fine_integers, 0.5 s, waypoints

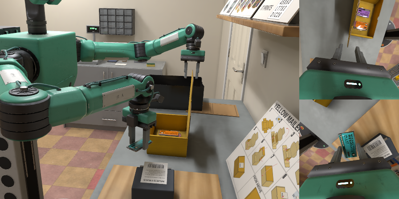R 521 -233 128, 0 1 -100, 87 -48 0, 48. L 687 223 265, 0 -31 -95, -100 -1 1, 41. Base. Camera 672 -1046 565, -13 94 -32, 99 15 2
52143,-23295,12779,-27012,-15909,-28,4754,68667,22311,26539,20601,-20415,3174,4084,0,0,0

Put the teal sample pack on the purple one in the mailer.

56490,-10328,12817,-30482,-7338,25,3841,68705,22361,26496,20594,-20409,3179,4084,0,2,3
